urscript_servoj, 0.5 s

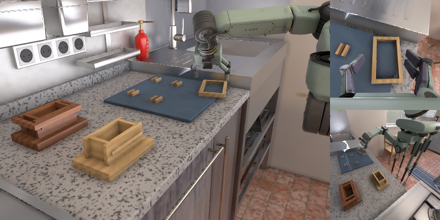R joints 89 111 -82 119 -105 99 103, 623 -324 75, 12 -62 -78, -96 -27 6, 99. Torso joints 591. Base. Camera 254 624 375, 47 -79 -40, -86 -51 -1
servoj([1.5483, 1.9424, -1.4348, 2.0851, -1.8240, 1.7354, 1.7930])
rq_move(44)
set_torso([0.591])
set_base([0.000, 0.000, 0.0000])

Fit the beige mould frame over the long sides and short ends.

servoj([1.5927, 1.9326, -1.4310, 2.0872, -1.8435, 1.7008, 1.7349])
rq_move(19)
set_base([0.000, 0.000, 0.0001])
